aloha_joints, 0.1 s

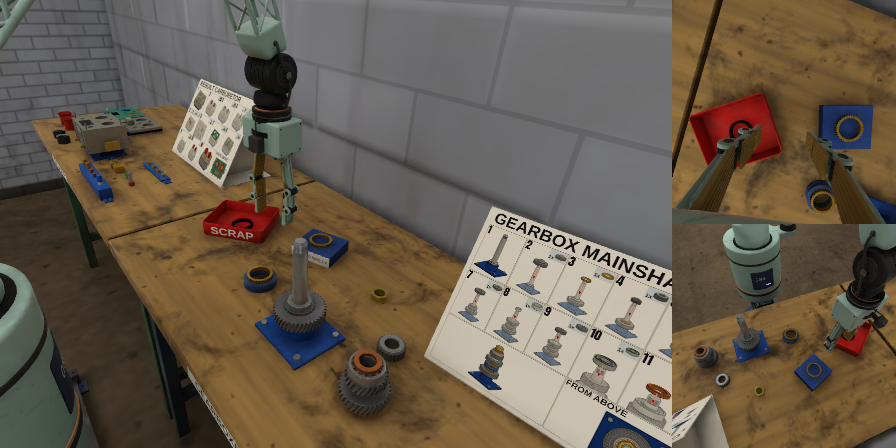R joints -13 38 121 2 21 -1, 661 151 86, 0 1 -100, 21 -98 -1, 85. Torso joints 153. Camera 169 -639 578, 58 65 -50, 76 -64 5
[-0.229, 0.663, 2.107, 0.030, 0.368, -0.009, 0.48, 0.153]

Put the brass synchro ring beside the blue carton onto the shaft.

[-0.155, 0.672, 2.080, -0.004, 0.388, 0.018, 0.48, 0.153]
